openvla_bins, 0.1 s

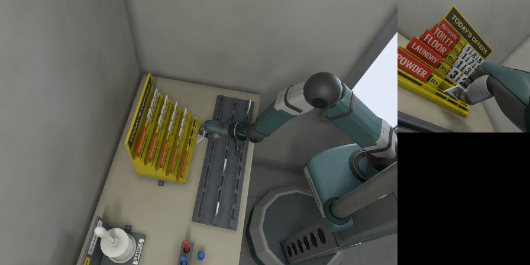R 18 7 1309, -48 27 83, -80 -53 -29, 0, tips 16 39 124, 16 55 125, 6 45 63. Base. Camera 1245, 3 -47 -88

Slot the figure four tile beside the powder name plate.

122 129 129 127 126 128 1 128 128 128 128 128 128 128 128 128 128 128 128
